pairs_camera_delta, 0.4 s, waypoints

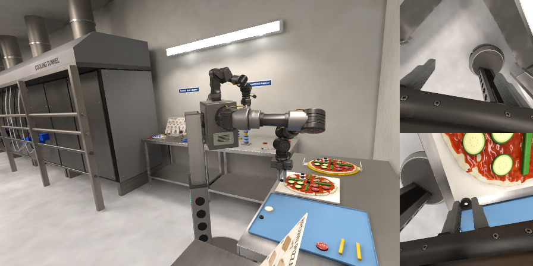R 480 271 1201, 8 98 19, 83 4 -56, 20. L 403 -174 1764, 8 98 20, 10 19 -98, 110. Base. Camera 624, -8 -98 -20

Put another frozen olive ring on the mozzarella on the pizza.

R: position x=+98 y=-38 z=+98 rotation rx=+0.2 ry=+0.0 rz=-0.1 grip=-3 | L: position x=+0 y=+0 z=+0
